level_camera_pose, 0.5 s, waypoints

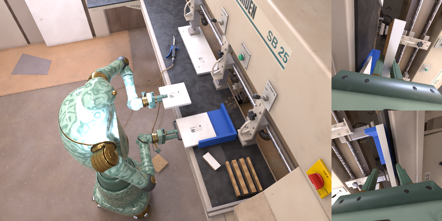R 7 1447 839, 96 9 25, -9 100 -2, 50. L -54 1369 1068, 97 1 24, 1 -100 0, 18. Base. Camera 2379, -3 82 58, 100 4 0
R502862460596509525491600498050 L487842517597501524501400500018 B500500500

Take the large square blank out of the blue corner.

R512864462597500525500600500029 L487842517597500524500400500000
